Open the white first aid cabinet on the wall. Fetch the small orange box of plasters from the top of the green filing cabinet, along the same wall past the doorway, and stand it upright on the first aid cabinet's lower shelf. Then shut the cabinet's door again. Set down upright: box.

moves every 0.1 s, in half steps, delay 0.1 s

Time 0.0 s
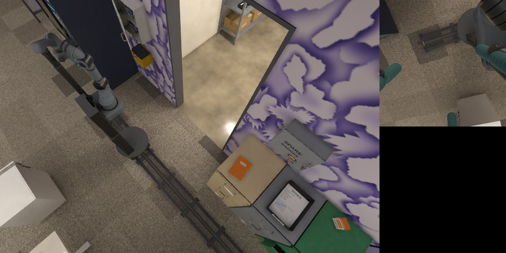C568 R260839517497600505593505464128e308800499

hold
B500504498
B500515492
B499530484
B498543477
B498553472
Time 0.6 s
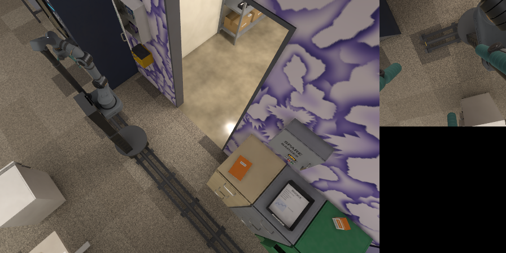C568 R257838524497600506592505461128e305800504

B497558470
B495559469
B494555471
B494547474
B494536480
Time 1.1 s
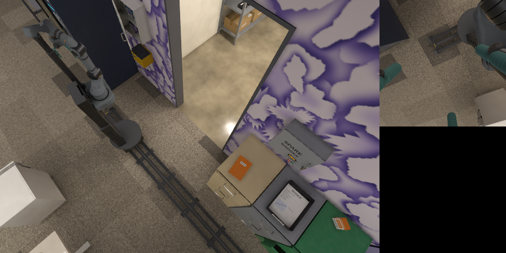C568 R242839552498600505587505451128e288800525

B496522488
hold
hold
hold
hold
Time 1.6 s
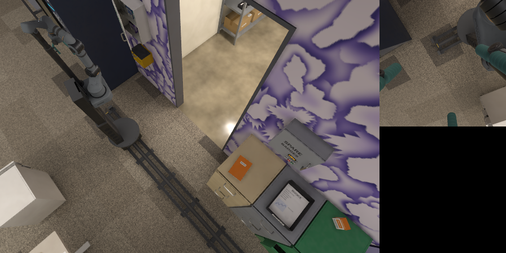C568 R239838558498600506585505448128e283800533

hold
hold
hold
hold
hold
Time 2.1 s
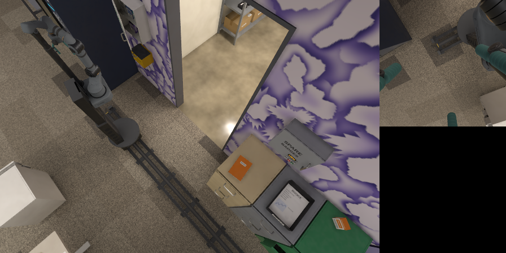C568 R239839558498600506585505448128e283800533

hold
R514510511504512501500
R531518522511524503500e549502489
R548526533518536504500e572502489
R560532542523546505500e583504486
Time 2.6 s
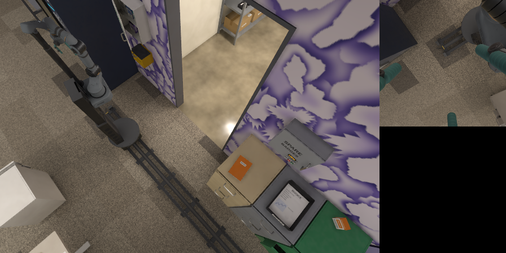C568 R243841562498599512578509439128e288800532

R564536546526552508500e585506485
R563536544526554508500e578508486
R563532544524554510500e571504491
R561530543523556511500e564502492
R560528542523556514500e556500488
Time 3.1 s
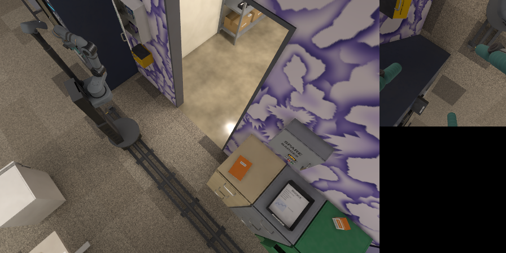C568 R260851574503594534540530413128e309801529

R558528540521554515500
R554526539520554517500
R553524538520554517500
R551520536521554518500
R548518533521554518497
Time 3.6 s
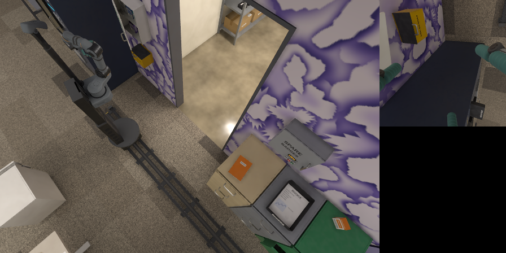C568 R275858585511587548488550414128e320801525

R547518532520554520500
R544516532520554520490
R543514531521554518500
R541514529521554518485
R540512528523554520500
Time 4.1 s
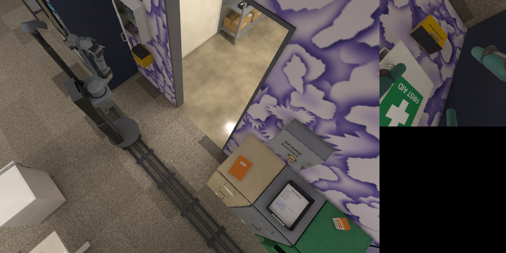C568 R288863594523580556440557444116e322801523

R539510526523552520482
R537508525523552520500e483494509
R536506524524552518484e476500505
R534504522527552518500
R527502521528552517484
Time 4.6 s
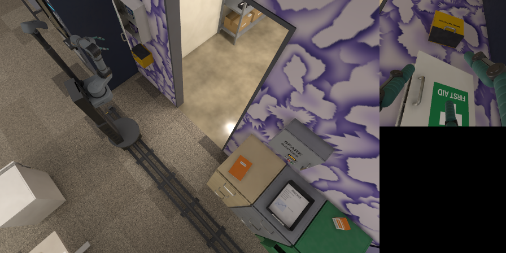C568 R298865601538573557414550493089e317801524

R527502521527550515500e478496531
R530500518530550515485
R533500515533552515500
R524496518533550515484
R517496520533548512500
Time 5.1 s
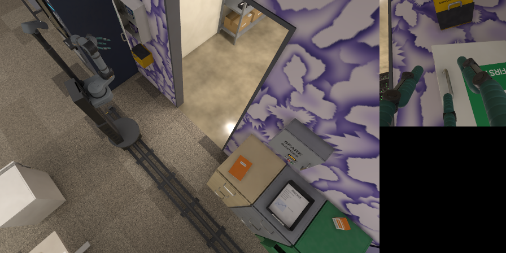C568 R306865606555564553417531547065e310800530

R520496517535546509487
R523494514534544508500
R520494511531540508492
R511496508524530504500
R506496506517520500500
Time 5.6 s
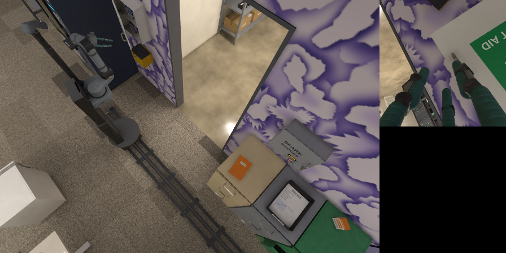C568 R311864610570555545443505582046e301802539

R503498503508510500500
Re508520497
Re511520494
hold
R501500501
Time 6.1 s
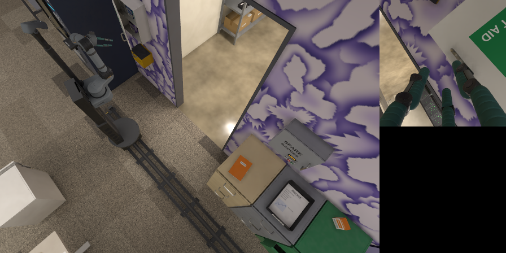C568 R312864611573553544448500586046e298803541

R513504513501500499500
R526510525
R540516539503500497500
R549518550504500496500
R554520556504502496500
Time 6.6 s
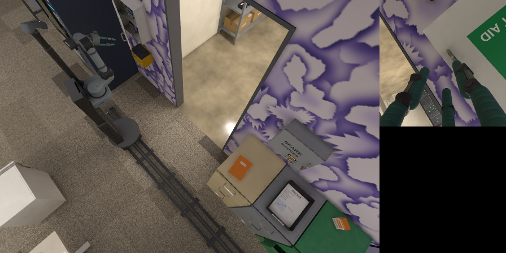C568 R318866618574551544449500586046e299804544

R554520556503500494497
R547518546
R537512533503500497493
R530508524
R526508519500498500495
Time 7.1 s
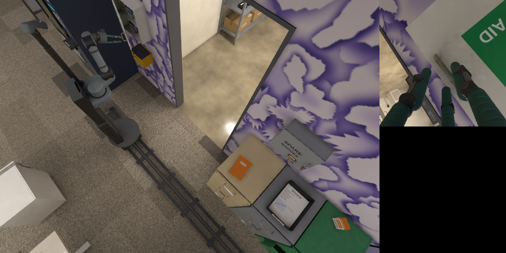C568 R331871630577547544450500587038e300807552

R526508517
R524508512
R513504507
R503500503
hold
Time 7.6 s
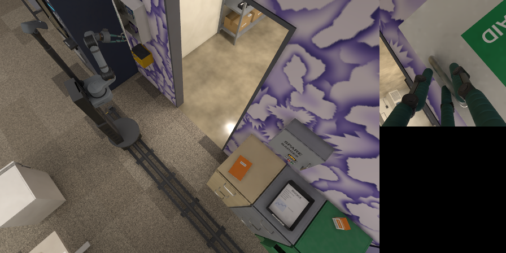C568 R336873633576547544450500586034e303809554

hold
R501500499503502500466
R499500499
R487500496
R470500493
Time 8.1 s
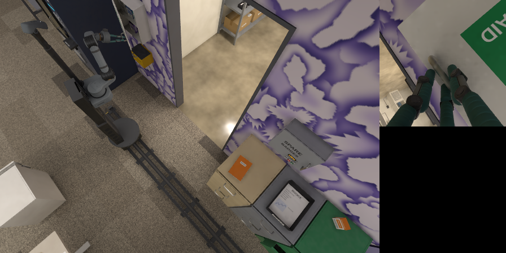C568 R336873633577547544450499587022e303809554

R452500489500502500500
R433500488500504500500
R418500490
R407500493500502500500
R400500500500500500500
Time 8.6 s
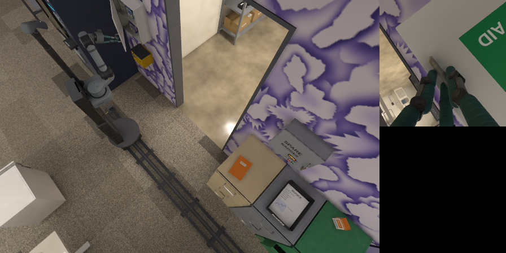C568 R320873629578547541454499589019e294810556

R398500507500500500500
R397500514500500500500
R401500521
R403500528499498501500
R404500535497498500500
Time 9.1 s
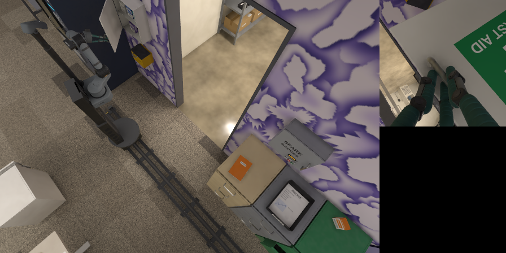C568 R293873631580546538458498591019e274815563

R406500542497500500500
R409500548497498500504
R413500555497498500500
R420500559496498499500
R431500559496498499500
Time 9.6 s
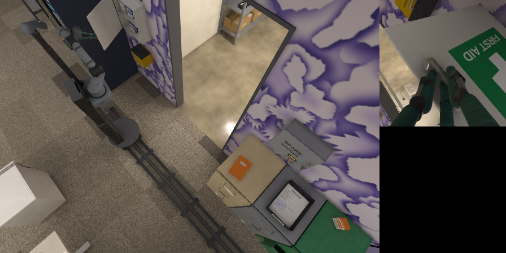C568 R268873640581547535462498592020e251826573

R445500553496498499490
R464500543
R481502531496498499500
R493502518
hold
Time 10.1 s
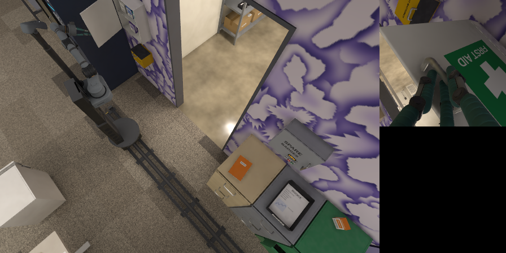C568 R255873650582547534463498593020e234841580

hold
hold
R506502506496498499517
R503502506
R499500504
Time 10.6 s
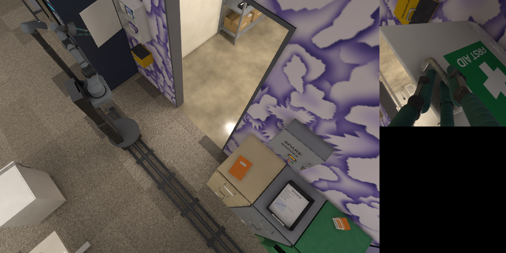C568 R255873651582547534462498592027e233842580

R490498499
R474496495
R463494486496498499500
R456496465
R460496444
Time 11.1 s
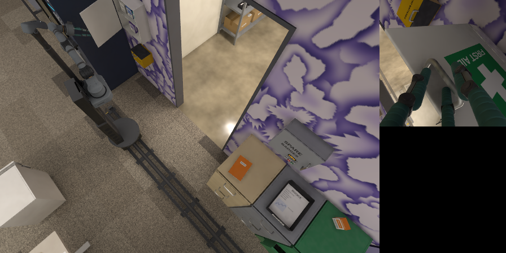C568 R249872649581548534461501592040e227847580

R488494432499500499500
R518496430
R539500432
R563500436
R584500440
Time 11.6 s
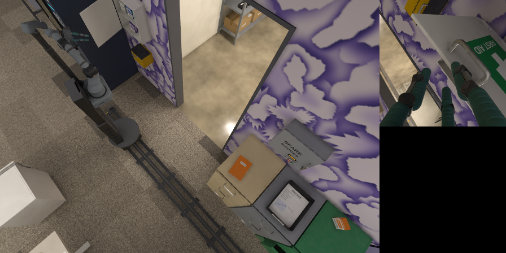C568 R250872631581547535460502592040e233830569

R597500446
R598500451499502501503
R594500458
R583502466500500503540
R565508479500496506540
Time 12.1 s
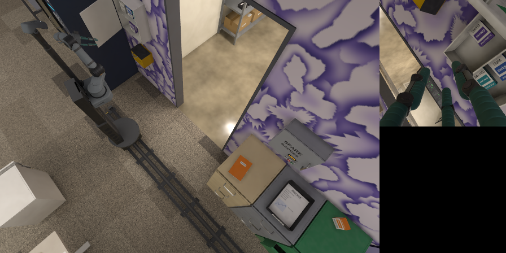C568 R275871618581547535460501591044e257815560

R549516492502490510540
R538524504503482517540
R537528508503476520540
R537528508502476521540
R531526505500478520540
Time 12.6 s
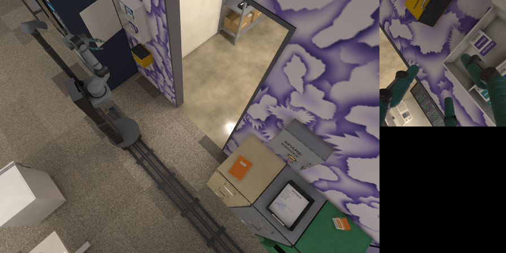C568 R287877618568554549446493584085e276808552

R523520505500482514539
R513512504499488510500
R504506501
hold
hold
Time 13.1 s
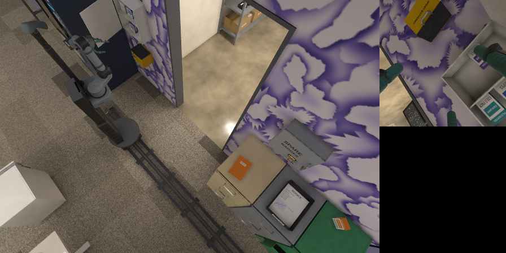C568 R292880619557561556437487577128e289805546

hold
hold
B500497499
B501492498
B503487497
B504482496
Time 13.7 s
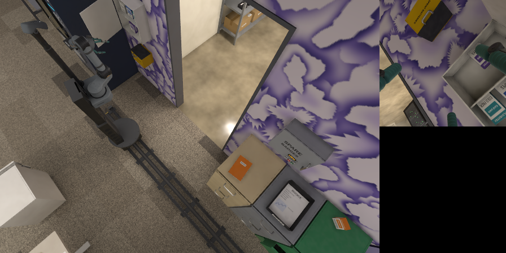C568 R292881618557561555438488577128e290805545

B504478494
B505473493
B507469492
B508465491
B508461490
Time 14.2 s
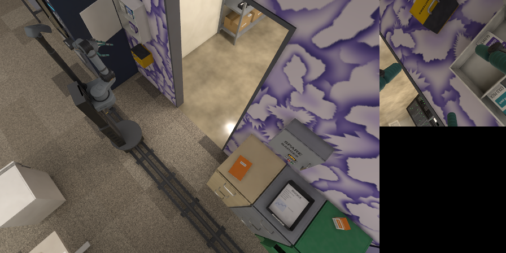C568 R305881608558561554440488579128e301805535

B510457489
B512453488
B512449487
B514446486
B516443485
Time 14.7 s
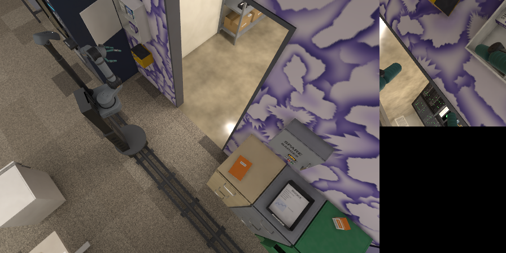C568 R328881590560561552443488581128e320805517

B516440484
B518438484
B520436484
B521434483
B523433482
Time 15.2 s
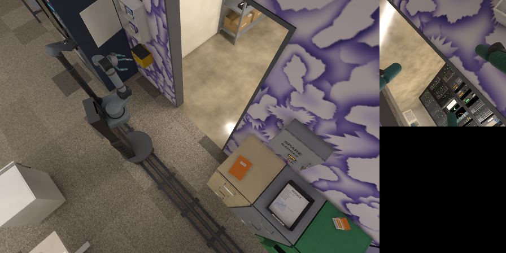C568 R356880567563561548448487584128e348805492

B524432482
B525430482
B526430481
B527430481
B529431481
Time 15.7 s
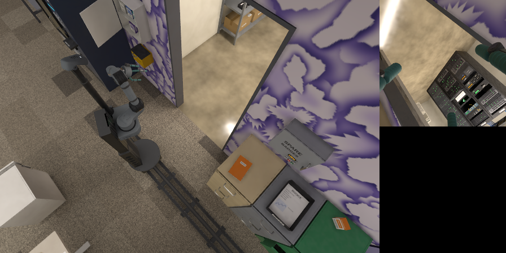C568 R393881536566561544453487588128e380805462

B530431482
B530432482
B531434482
B531435482
B531437482
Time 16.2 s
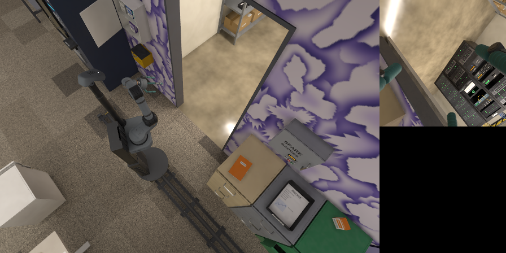C568 R434880501569561539460487591128e412805431

B532439483
B531442484
B530444484
B530447485
B529450486
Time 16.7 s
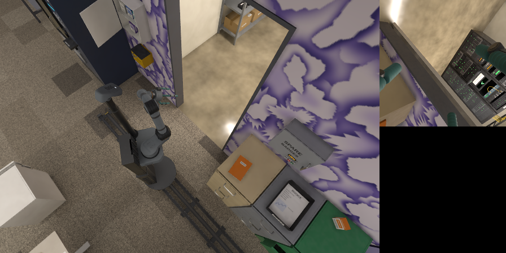C568 R468881471572561534466487593128e441805403

B527453486
B526457487
B525461488
B523464489
B521467490
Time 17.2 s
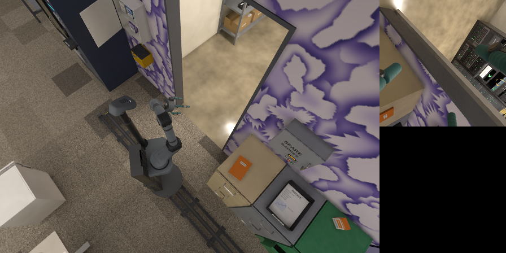C568 R494880448573561531471487595128e464805381

B519471492
B517476493
B514480494
B511483495
B509487496
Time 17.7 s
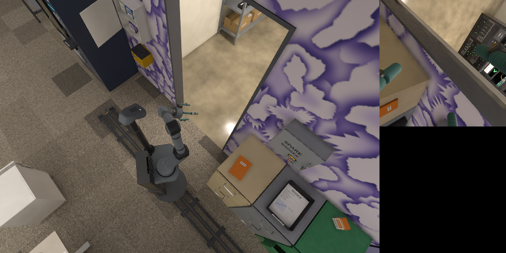C568 R510881433574561528474487596128e478805367

B507491497
B504495498
hold
B502497499
B505493498
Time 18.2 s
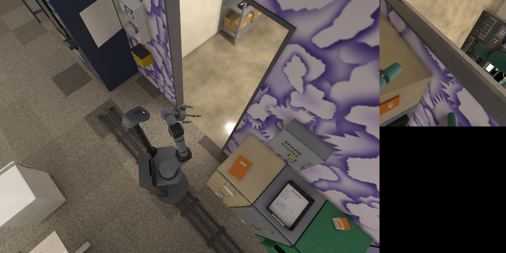C568 R515881429574561528475487596128e482805363

B508488496
B511484495
B515480493
B517476492
B519473491
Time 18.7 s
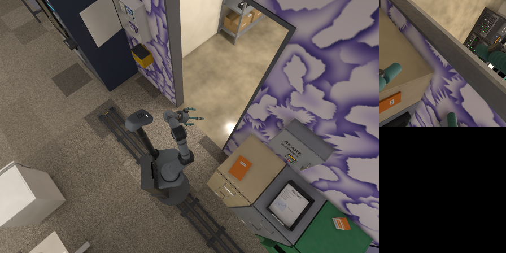C568 R522880422575561526476488596128e489805357

B523470490
B526466488
B528463487
B531461486
B534458485
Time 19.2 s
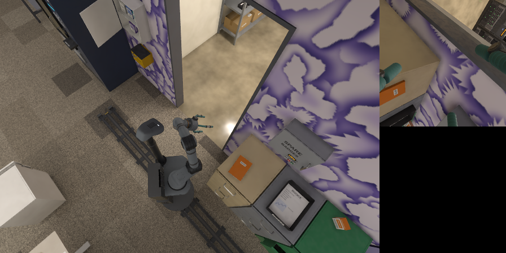C568 R542881404576561523480488597128e506805340

B536455484
B539453483
B541452483
B544450482
B546449481
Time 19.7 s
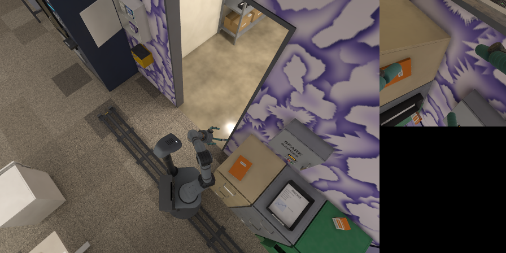C568 R571881376577561519486487598128e531805315

B548448481
B550448481
B551448480
B552448479
B554449480
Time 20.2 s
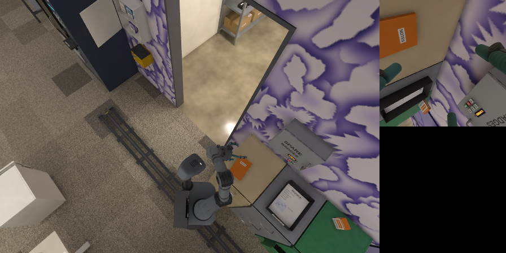C568 R602881346578561513493487599128e561805285

B556449480
B556450480
B556451480
B555453480
B555454480
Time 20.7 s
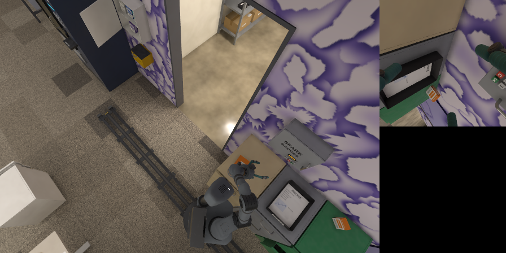C568 R642881307579561507501487599128e593805252

B555456481
B555459482
B553461482
B550463482
B549465483
